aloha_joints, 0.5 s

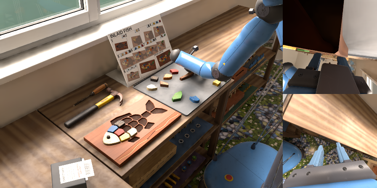R joints 12 -3 140 0 -108 120, 442 -293 200, 47 -10 -88, 64 -65 42, 42. L joints -1 18 67 54 -97 78, 498 33 24, -19 -80 -57, 97 -23 0, 52. Torso joints 609. Base. Camera -441 1143 876, 66 -47 -59, -58 -82 1
[-0.011, 0.312, 1.166, 0.936, -1.694, 1.363, 0.55, 0.212, -0.051, 2.442, 0.005, -1.885, 2.096, 0.44, 0.609, 0.000, 0.000, 0.000]

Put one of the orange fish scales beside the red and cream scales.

[-0.011, 0.313, 1.162, 0.936, -1.694, 1.361, 0.43, 0.212, -0.051, 2.442, 0.005, -1.885, 2.096, 0.44, 0.609, 0.000, 0.000, 0.000]
